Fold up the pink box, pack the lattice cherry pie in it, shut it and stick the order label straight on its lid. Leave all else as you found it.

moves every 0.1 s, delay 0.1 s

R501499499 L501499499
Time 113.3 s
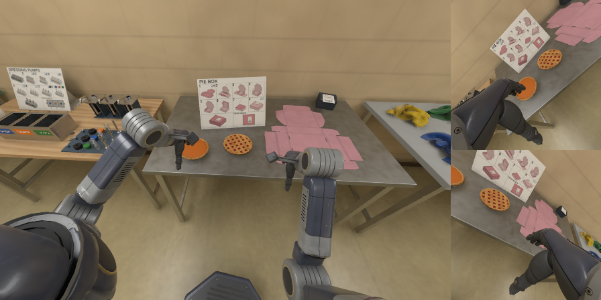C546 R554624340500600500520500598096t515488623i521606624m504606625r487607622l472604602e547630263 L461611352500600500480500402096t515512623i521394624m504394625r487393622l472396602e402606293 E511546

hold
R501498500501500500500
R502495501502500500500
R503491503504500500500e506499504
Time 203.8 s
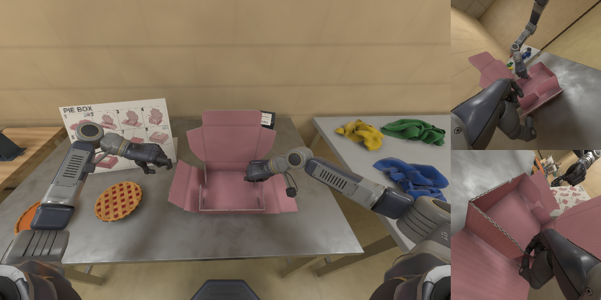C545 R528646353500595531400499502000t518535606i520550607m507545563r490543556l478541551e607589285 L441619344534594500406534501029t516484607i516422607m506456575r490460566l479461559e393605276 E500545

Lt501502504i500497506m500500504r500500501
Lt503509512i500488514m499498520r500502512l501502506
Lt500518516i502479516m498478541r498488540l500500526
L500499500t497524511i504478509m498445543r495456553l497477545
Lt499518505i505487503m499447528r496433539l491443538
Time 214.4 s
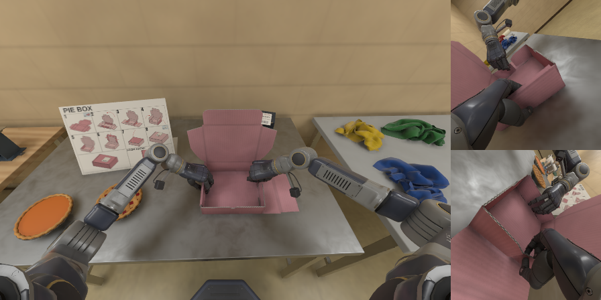C545 R531646352501595530400500503000t517535606i519551607m507545563r490543556l478541551e609589283 L475649344513599500401513506003t519458622i530441625m504441624r487441621l474440608e406612284 E500545

R500492500499500500500t501494500i499509500m500500502r500499501l500499501e501493503 L504501497501505510500
R499474498496502500500t500488500i498517499r500499502l501498503e502481508 L501501499500503506500l499500500
R498458496492504500500t498482504i497522499m500499507r500498506l500498505e503475510 L500501499500501502500
R491464490492509501500t497483511i497525511m500500506r500499504e503476508
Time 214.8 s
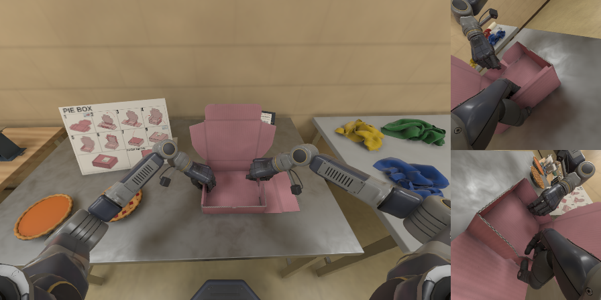C545 R530639351501597526400500505015t517525606i518564607m507545564r490542558l479540553e609582285 L476649343503600500401503511003t515458622i520439625m503441624r488442621l474441608e406610288 E500545

R482479484495514501500t498480516i498522518m500500506l500500502
R478491480497517501500t500474512i499526514m500499505r500500502l500501503
R476496478497518502500t501478505i500520504
R475498477497518502500t500488500r500500502l501500502
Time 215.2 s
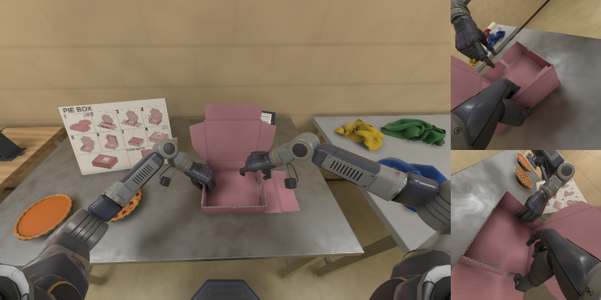C545 R524630345504598518403500523053t515501623i515594625m507544572r490541561l478539556e610576287 L476649343502600500401502511003t515458622i520439625m503441624r488442621l473441608e406610288 E500545

R474499477497519501500t500496499r500500502l501500501
R474498477497519501500r500500502
R475498477497519501500t500499500r500500502l500500501
R475498478497519501500m500500501
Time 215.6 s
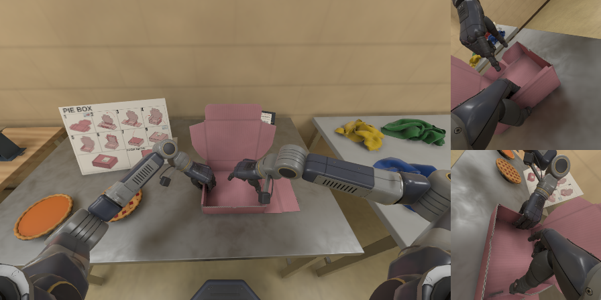C545 R513630335507599513413499549071t515488623i515605623m507543574r490541564l479540558e607574292 L476649344503600500401503511003t515458622i520439625m503440624r488442621l473441608e406610288 E500545

R472498480498518502500r500499501l500499501
R464499482499512501500e463510529
R455501484499505500500e452506533
R450503486500502500500e447508530 L499501500
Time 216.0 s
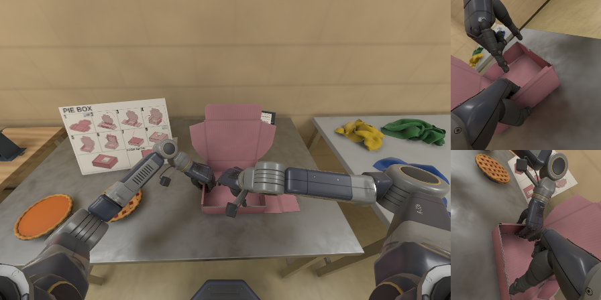C545 R500629326507599508427500569071t515488623i515605623m507543574r490540566l478539560e594580302 L476649344502600500401502511003t515458622i520439625m503441624r488442621l473441608e406610288 E500545

R451503487e448507524
R465501490
R481501494
R493501497
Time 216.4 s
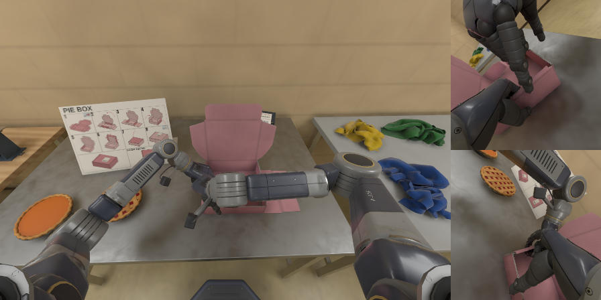C545 R481630321507599508429500570071t515488623i515605623m507543574r490540566l478539560e574583313 L476649344503600500401503511003t515457622i520439625m503440624r488442621l473441608e407610288 E500545

R499500499
hold
hold
Lt505466479i500525488m501508497r500505498
hold
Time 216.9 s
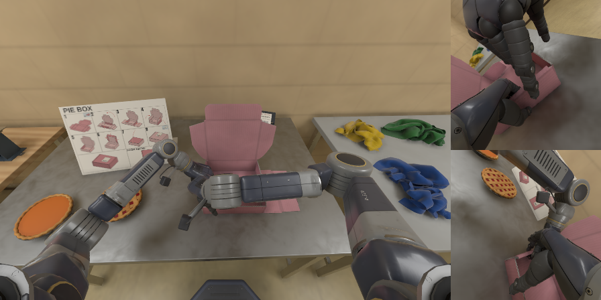C545 R478630321507599508429500570071t515488623i515605623m507543574r490540566l478539560e571583313 L476649344503600500401503511003t515458622i520439625m504440624r487442621l473441608e407610288 E500545

hold
R501499498
hold
R500500499
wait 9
R503518500
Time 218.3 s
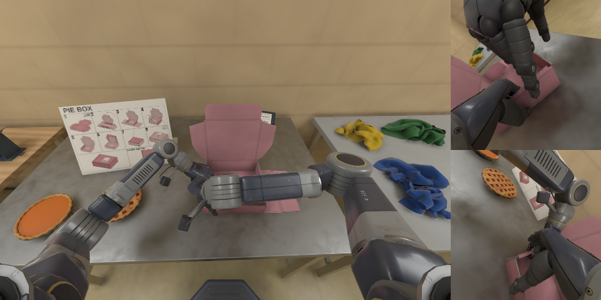C545 R478630321507599508429500570071t515488623i515605623m507543574r490540566l478539560e571583313 L476649344503600500401503511003t515458622i520439625m504440624r487442621l473441608e407610288 E500545

R505534500e507516492
R504528500
R501515500
R500510499
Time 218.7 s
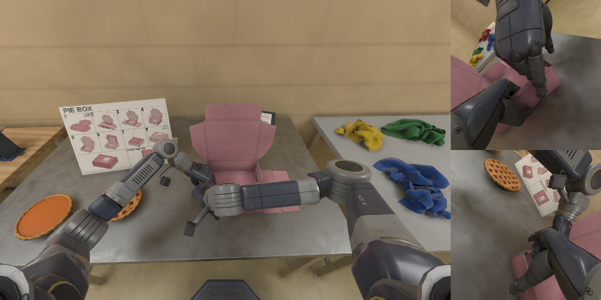C545 R479641321507599508429499570071t515488623i515605623m507543574r490540566l478539560e573589311 L476649344503600500401503511003t515458622i520439625m504440624r487442621l473441608e407610288 E500545

R501512498m499501501
R501516498
R502519497m499501504
R502519496m499500505
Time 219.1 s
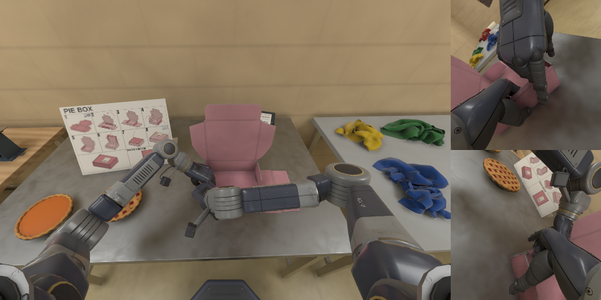C545 R479642322505599510429496570072t515488623i515605623m506543569r490540566l478539560e573590310 L475649344502600500401502511003t515458622i520439625m504440624r487442621l473441608e406610288 E500545

Rm500500507
hold
Rm500500508
Rm499500508
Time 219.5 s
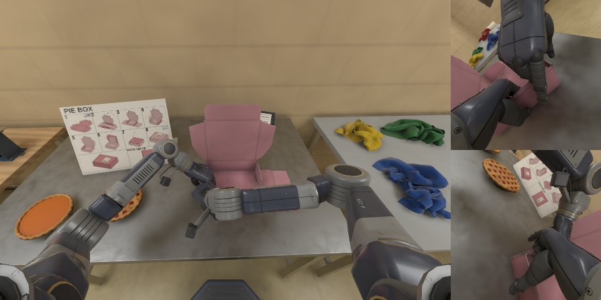C545 R479642323505599511429495570071t515488623i515605623m507543569r490540566l478539560e573590310 L475649344502600500401502511003t515457622i520439625m504440624r487442621l473441608e406610289 E500545

Rm499500509
Rm499501508
Rm499501509
hold
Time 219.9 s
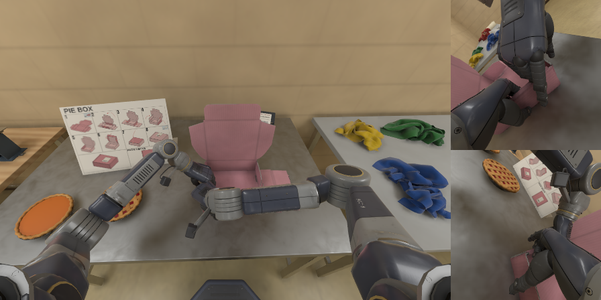C545 R479642323505599511429495570071t515488623i515605623m506542570r490540566l478539560e573590310 L475649344502600500401502511003t515457622i520439625m504440624r487442621l473441608e406610289 E500545

Rm500502510 Lt506467480m501508497
Rm500502510
hold
Rm499503510
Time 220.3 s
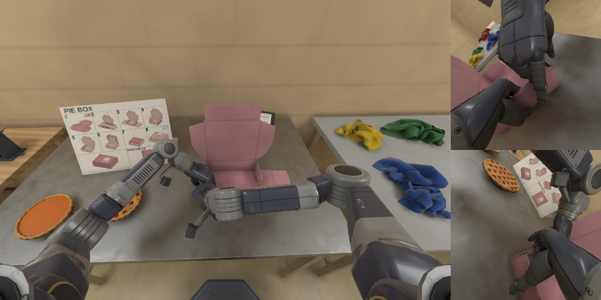C545 R479642322505599511429495570071t515488623i515605623m507542571r490540566l478539560e573590311 L475649344502600500401502511003t515458622i520439625m504440625r487442621l473441608e406610289 E500545

Rm499503511
hold
Rm499504511
Rm499504511
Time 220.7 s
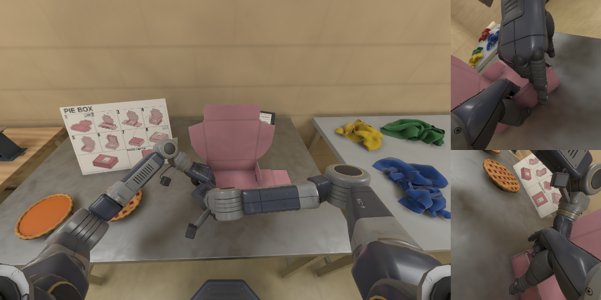C545 R479642322504599511429495570071t515488623i515605623m506542572r490540566l478539560e573590311 L475649344502600500401502511003t515458622i520439625m504440625r487442621l473441608e406610289 E500545

hold
Rm500504511
Rm500504511
hold
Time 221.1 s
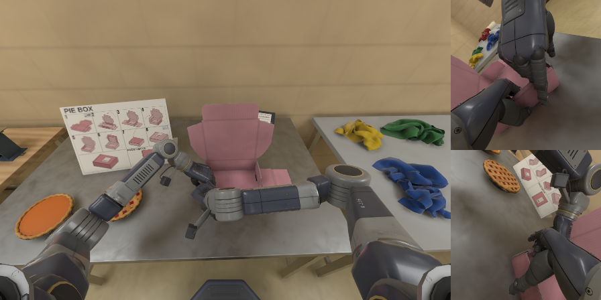C545 R479642322504599512429495570071t515488623i515605623m507543573r490540566l478539560e573591311 L475649345502600500401502511003t515458622i519439625m504440625r487442621l473441608e406610289 E500545

hold
hold
Lt505468482
Rm499504510 Lt502484493i501512496m500504499r500503499
Lt500501500i500499500m500499500r500499500
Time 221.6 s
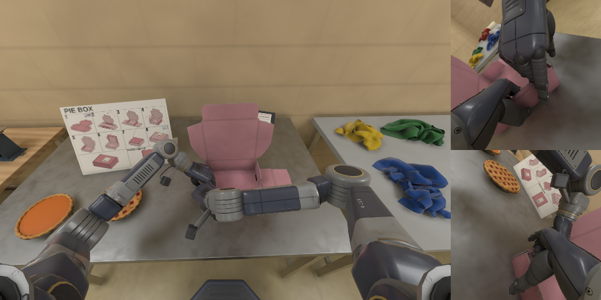C545 R479642322504599512429495570071t515488623i515605623m507543574r490540566l478539560e573591311 L475649345502600500401502511003t515458622i520439625m504440625r487442621l473441608e406610289 E500545

Lt500501500i499498500m500498500r500498500l500498500
Lt500502500i499497500m500497500r500497500l500497500
Lt500502500i500497500m500496500r500496500l500495500
Lt500510500i500494500m500494500r500493500l500493500
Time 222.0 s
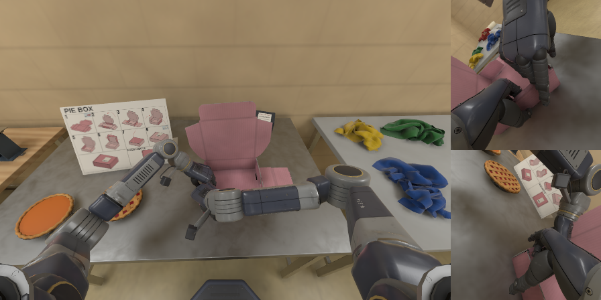C545 R478642322504599512428495570072t515488623i515605623m506544575r490540566l478539560e573591311 L475649344502600500401502511010t515462623i519436625m504437625r487439621l473437608e407610289 E500545

Rm499502508 Lt501513501i501497500m500496500r500494500l499494501
Lt500510501l499495501
Lt500504501r500498501
Lt500501501
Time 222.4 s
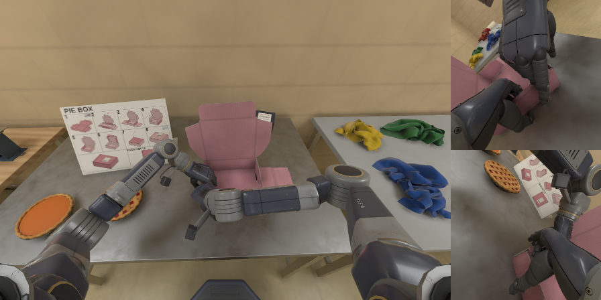C545 R478642322504599512428495570072t515488623i515605623m506544575r490540566l478539560e573591311 L475649344502600500401502511026t515473624i520433625m504433625r487433622l472430609e406610289 E500545

Rm500501507
Li501500500
hold
Rm500501506
hold
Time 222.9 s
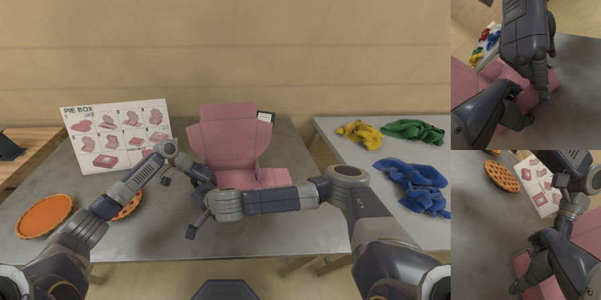C545 R478642322504599512428495570071t515488623i515605623m506543575r490540566l478539560e573591311 L475649344502600500401502511026t515474624i521433625m504433625r487432622l472430609e406610289 E500545

hold
hold
R503498499t500509502i500490502m500501503e498491505 L501480500500497501500
R505479500t500516501i500482498m500501501 L503459501500493501500
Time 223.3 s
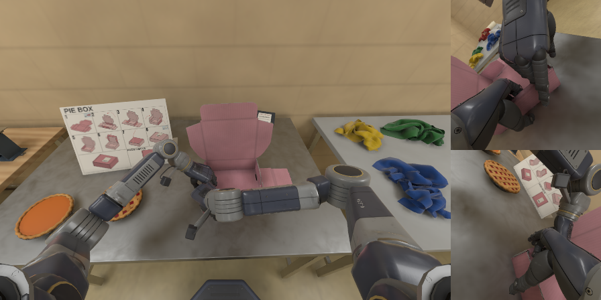C545 R479642322505599511429496570071t515488623i515605624m506543575r490540566l478539560e573589311 L476648344502600500401502511026t515474624i521433625m504433625r487432622l472430609e406609290 E500545

R511466503t500515499i500483496m500500497 L505454501500491501500
R524465503t500511494i501486486 L508459498500490501500e495484510
R537478506t500510488i501490485 L516474498500487500500
R547492511t501511485i500497493e548489477 L522491500500484500500
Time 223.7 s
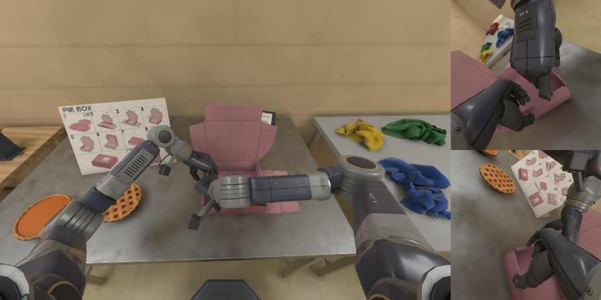C545 R485630322507599508429499570043t515505622i515584618m506544575r490540566l478539560e579583310 L478631344500600500400500498026t515474624i521433625m504433625r487432622l472430609e405603291 E500545

R551499513t500505491i500498496e551489470 L525500501500484500500
R551500513t500502496i500500499e548491465 L525502501500484500500
R549500512t499505500i501494497m500500499r500500499l501500499e544491462 L525501501500483500500
R549499512t500502498i500500499m500500499r500500501l501500500 L524500501500484500500
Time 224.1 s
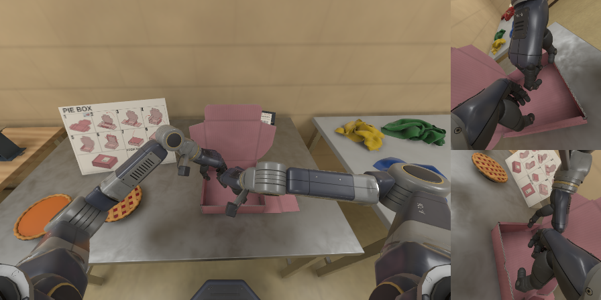C545 R506628328507599508429500570031t516514609i516578609m506543574r490540566l478539560e600579298 L488629345500600500403500474026t515474624i521433625m504433625r487432622l472430609e407604293 E500545

R549499512t500506498i501494498m500500499r500501499l500500499 L517500500500489500500
R549500513500499500500t501499498i500502500m500500501r500500501l500500501 L509500499501494500500
R545501512500497500500t500498499m500500501e522488464 L503500499
R540503511499494501500e516489470 L500500499500499500500
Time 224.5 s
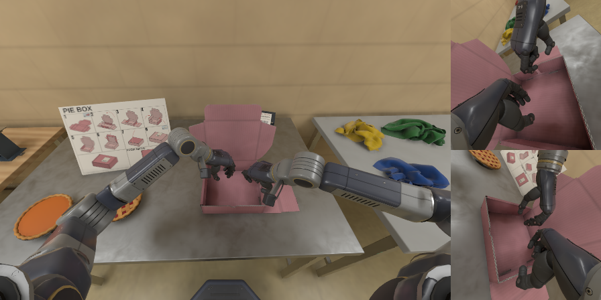C545 R528628334507599508428499570025t516519607i517574607m506543574r490540565l479539559e615574279 L495629345500600500409500458026t515474624i521433625m504433625r487432622l472430609e410604296 E500545

R532505510499488501500e510493479
R525506508499484502500l500500499
R522506508499483503500
R521506508499482503500
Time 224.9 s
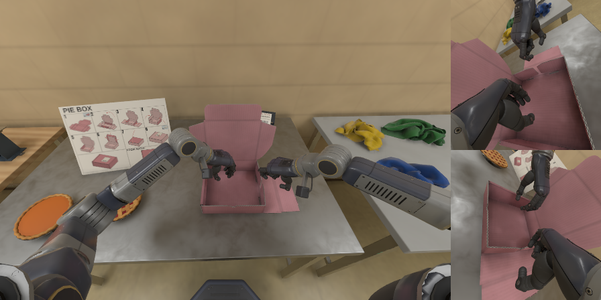C545 R543630338503600507418499557029t516516607i516577607m506543574r490540566l479539560e620572269 L496629345500600500410500457026t515474624i521433625m504433625r487432622l472430609e411604296 E500545

R521506507499481503500
R520507507499482503500
R520507507499482503500e494510510
R521507507498482503500
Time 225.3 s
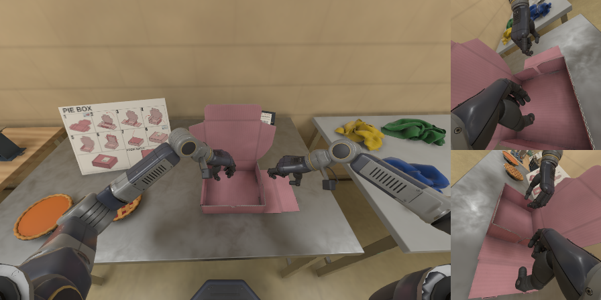C545 R552633342496600505406495533029t516516607i516577607m506543574r490540566l479539559e619580267 L496629345500600500410500457026t515474624i521433625m504433625r487432622l472430609e411604296 E500545

R519507507499482503500
R517510506499483502500
R515519505499487501500 L500500499
R511528504499491501500e489511514
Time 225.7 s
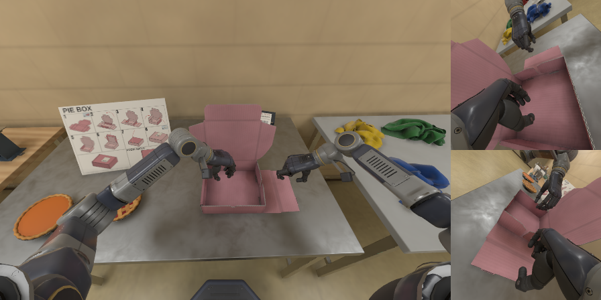C545 R561637345490600501401490507029t516516607i516577607m506543574r490540566l479539559e615583274 L496629345500600500410500457026t515474624i521433625m504433625r487432622l472430609e411604296 E500545

R506525501e492509509
R501516499e496506503
R499507499
hold
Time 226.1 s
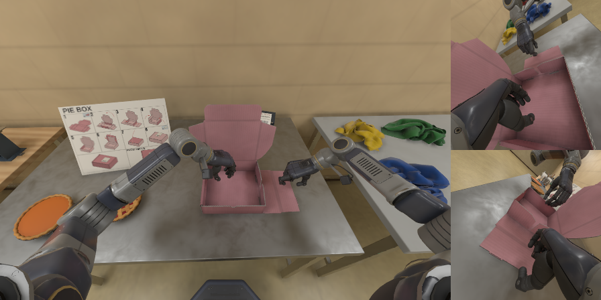C545 R564647346489599499401489499029t516516607i516577607m506543574r490540566l479539559e612587277 L496629345500600500410500457026t515474624i521433625m504433625r487432622l472430609e411604296 E500545

hold
hold
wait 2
R499498499 L498499498
hold
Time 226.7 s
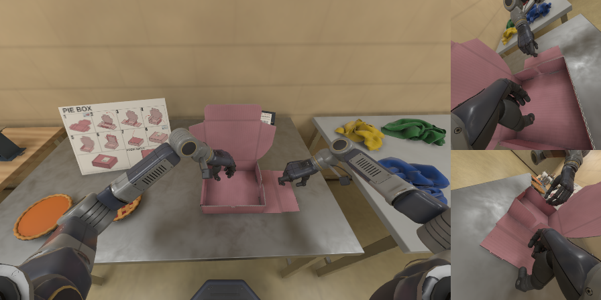C545 R564647346489599499401489499029t516516607i516577607m506543574r490540566l479539559e612587277 L496629345500600500410500457026t515474624i521433625m504433625r487432622l472430609e411604296 E500545

hold
hold
Lt500517500i500486500m500512498r500512499l500513499
Lt500530500i499480501m500517492r501517493l502516497
Lt501528500i499482501m501517491r502517493l504515496
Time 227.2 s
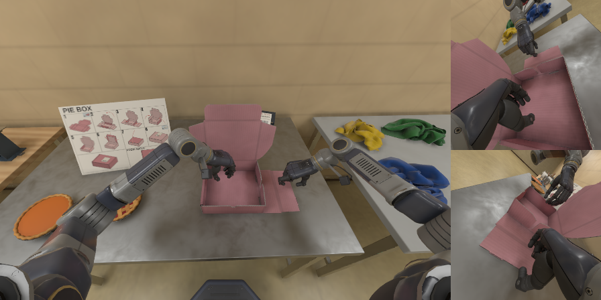C545 R564647346489599499401489499029t516516607i516577607m506543574r490540566l479539559e612587277 L495629345500600500410500457029t515477625i521429626m504436625r487435622l472433609e410604296 E500545

Lt501519499i499490500m501516489r502516491l506514494
Lt500513498i500493500m501514488r502515490l505513493
Li500494500m500513487r502514489l505513492
Li500495500m500512487r502513488l505512491
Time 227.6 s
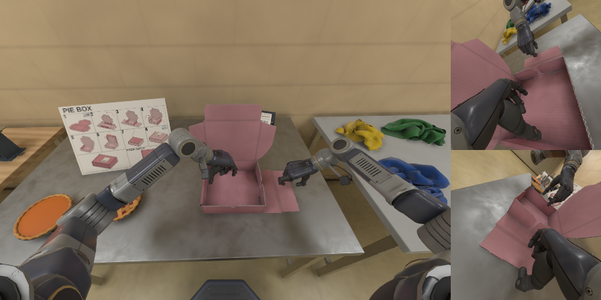C545 R564647346489599499401489499029t516516607i516577607m506543574r490540566l479539559e612587277 L495629345500600500410500457058t515508624i520410626m505459611r489458611l478454603e410604296 E500545

Li500495500m500508489r502511487l505511490
Li500495500m500504491r501508489l504508491
Li500494499m500501493r500504491l503504493
Li501492498m500500494r500501493l503502494
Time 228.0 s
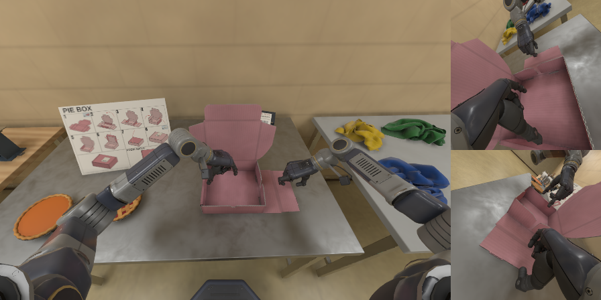C545 R564647346489599499401489499029t516516607i516577607m506543574r490540566l479539559e612587277 L495629345500600500410500457061t515512623i521402626m505470596r492473595l481469591e410604296 E500545

Lm500499494r500500494l503501494
R499500499 L499503499m500499494r500499495l503501494
R499503499 L499519499i500498499m500499494r500499495l503501494
R499506499 L498537499m500499495r499499495l503500494e501515486
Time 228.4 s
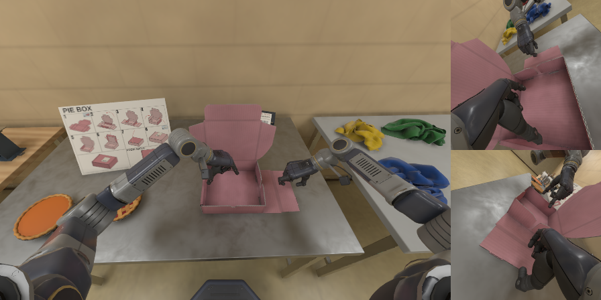C545 R564647346489599499401489499029t516516607i516577607m506543574r490540566l479539559e612587277 L495629345500600500410500457065t515512623i521395625m505470587r492475586l481471584e410605296 E500545

R498507499 L498545500m500498495r499499495l503500494e501517484
R498507499 L498543500500501499500m500498495r499498495l502500494
R499508499 L499529499m500498495r499498495l502500494
R499508498 L499514499501500500500m500498496r499497496l502499494
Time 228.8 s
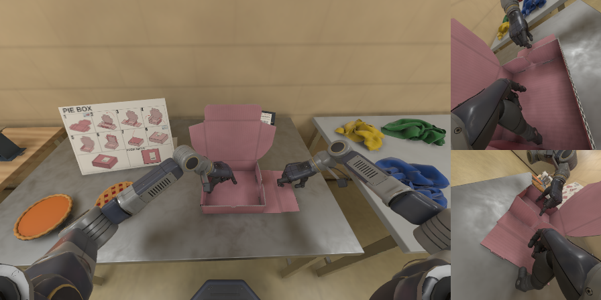C545 R564650346489599499401489499029t516516607i516577607m506543574r490540566l479539559e611589277 L495648345500600500409500457064t515512623i521398626m505468580r492474578l481471578e411612289 E500545

R499507498 L499508499i500495498r500497496l502499495
R498506499 L499509499i500491497r500497496l502499495
R496504500 L499509499r499497495l502499495
R494502500 L499509499t501498501r499497496l501498495
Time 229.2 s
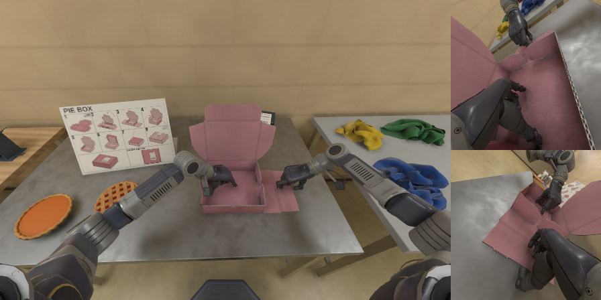C545 R563654347489599500401489499029t516516607i516577607m506543574r490540566l479539559e611591278 L495651346501600501410501457067t515513623i521397625m505466576r492470572l481470571e412614288 E500545

R492501500 Lt502497501i500493497r499498497l501498495
R492501500500500501500 Lt503495502i500496498l501498496
R494500499500500504500 Lt503494502i501499499l501498496
R495499499500500508500e498506498
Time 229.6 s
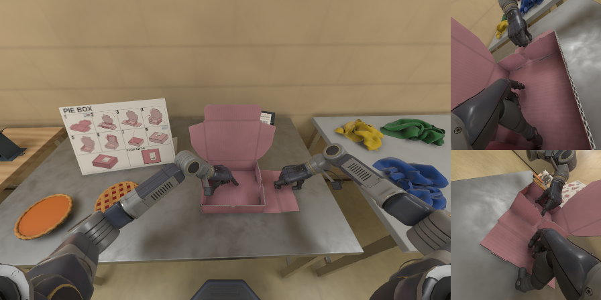C545 R561654347489599500401489499030t516515607i516577607m506543574r490540566l479539559e610591279 L495651346500600501410500457071t515514622i521390622m505466576r491467567l481468565e412614289 E500545

R496498499500500509500e498506498
R496497499500500508500t500503499e498506499 Lt502494502i500506503l501499498
R496495499500500508500 Li500509503
R496492499500499508500 Li499512504
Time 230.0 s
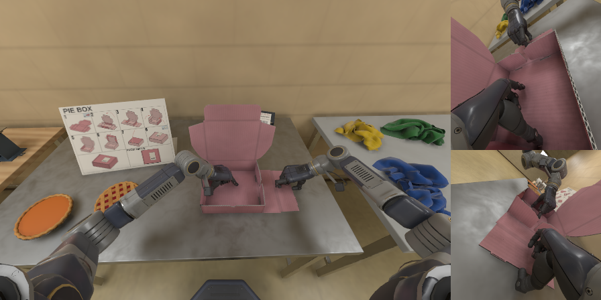C545 R561653347479598500402479500031t516514608i516577607m506543574r490540566l479539559e609593277 L495651346500600501409500457071t515514622i521391623m505466576r491467567l480467562e412614289 E500545

R496489499500499508500t500503499 Li499514504
R495487499500500508500t500503499 Lt503493502
R494485499500500507500 Lt503494502i500515504
R493483500500500507500
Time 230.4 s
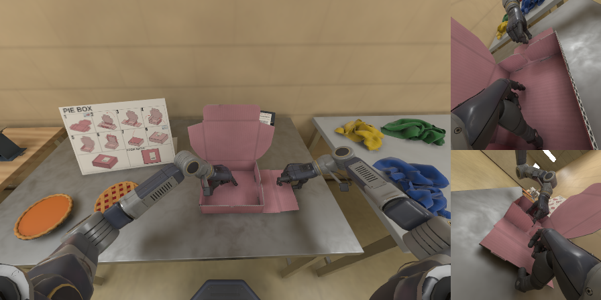C545 R560649346468595500405468500030t516515607i516577607m506543574r490540566l479539559e609595276 L495651346501600501409501458071t515516622i520395624m505466576r491467567l480466561e412614288 E500545

R492482500499500508500
R491482499499499509500t499503498
R489484499500499510500e498502501
R487485500500500510500 L498509497
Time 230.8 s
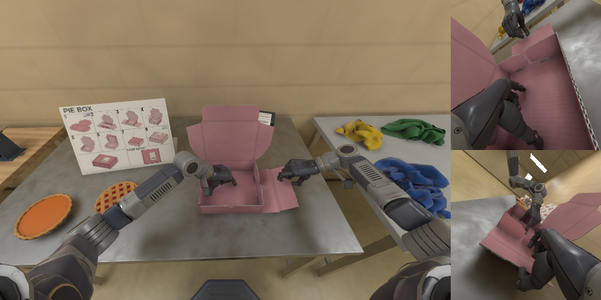C545 R558640347456590500410456500029t516517607i516577607m506543574r490540566l479539559e609596276 L495651346502600502410502457070t516517621i520398625m505466576r491467567l480466561e411614287 E500545

R484486500500500510500
R483487499500499509500
R491492499500500505500t500498501
R498497500500500502500t500497501
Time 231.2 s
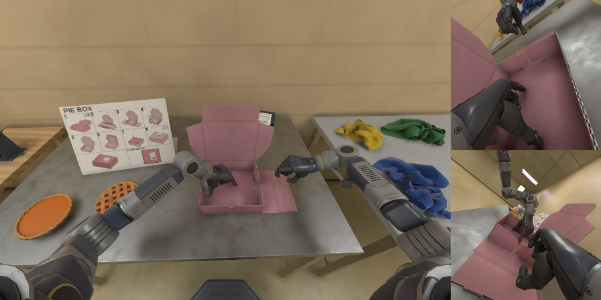C545 R553635346445584499416445499026t516519606i516577607m506543574r490540566l479539559e608598276 L495651346502600501410502457070t516517621i520398625m505466576r491467567l480466561e412614287 E500545

R500499500
hold
R500500499500500499500
R504505499500500493500
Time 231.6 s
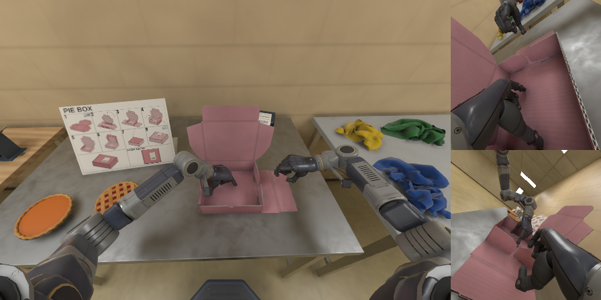C545 R552634347444583499417444499029t516516607i516577607m506543574r490540566l479539559e607598276 L495651346502600502410502457070t516517621i520398625m505466576r491467567l480466561e412614287 E500545

R507511500500500487500
R508513500500500484500e507486502
R508513500500500484500e507485502
R509513500501500484500e506486502
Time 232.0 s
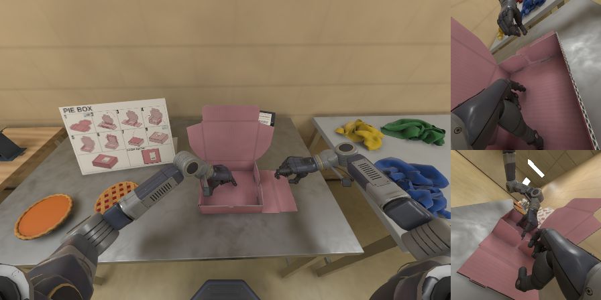C545 R556640346461592499408461499029t516516607i516577607m506543574r490540566l479539559e610593276 L495651346502600502410502457070t516517621i520398625m505466576r491467567l480466561e412614287 E500545

R509513500501500484500
R508514500500500484500
R506516500500500486500
R503521499500500491500
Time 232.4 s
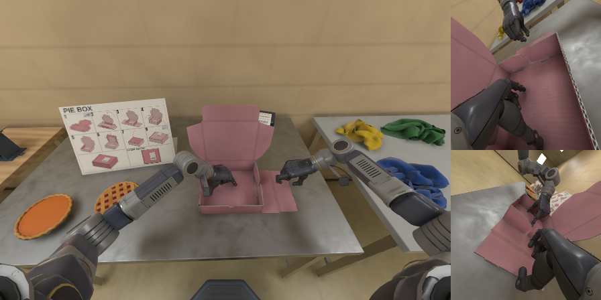C545 R560645347482598500402482499029t516516607i516577607m506543574r490540566l479539559e612589277 L495651346502600502410502457070t516517621i520398625m505466576r491467567l480466561e412614288 E500545

R501524499
R497516499
R494505500e498500502
R492501500
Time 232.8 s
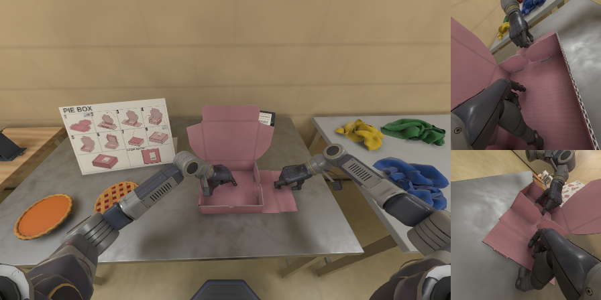C545 R561654347490599500401490499029t516516607i516577607m506543574r490540566l479539559e610591278 L495651346502600502410502457070t516517621i520398625m505466576r491467567l480466561e412614287 E500545

R491501499500500501500
R493500499500500505500
R495499499500500508500
R496498499500500509500
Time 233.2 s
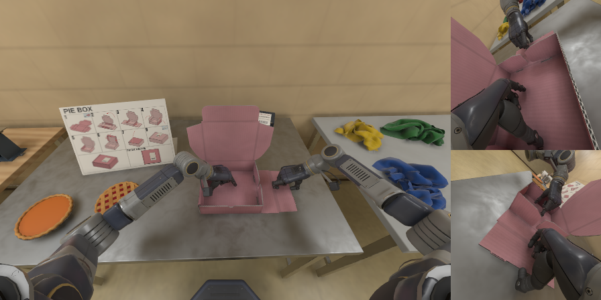C545 R559654347488599500401488500031t516515607i516577607m506543574r490540566l479539559e610592279 L495651346502600502410502457070t516517621i520398625m505466576r491467567l480466561e411614288 E500545

R496496499500499509500
R496494499500499508500t501503499
R495492499500500508500
R495489499500500508500
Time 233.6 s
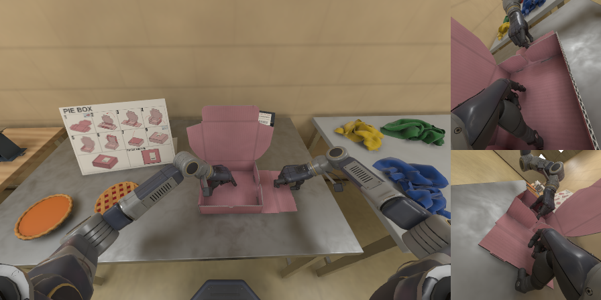C545 R559652347475597500403475499032t516514608i516577607m506543574r490540566l479539559e609595277 L495651346502600502410502457070t516517621i520398625m505466576r491467567l480466561e411614287 E500545

R494487499499499508500t500504498
R493485499499499508500t499504498e500499501
R492484499500500508500
R492483499500500508500t499503499
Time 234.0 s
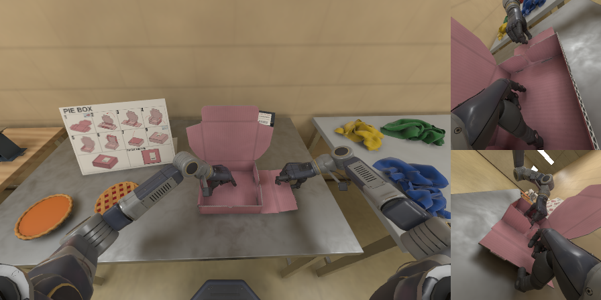C545 R558647347466594500406466500030t517516607i516577607m506543574r490540566l479539559e609595277 L495651346502600502410503457069t516517621i520399626m505466576r491467567l480466561e411614287 E500545

R489483500500499509500
R487483500500499510500t499502499
R486485499500500510500
R485486499500500510500
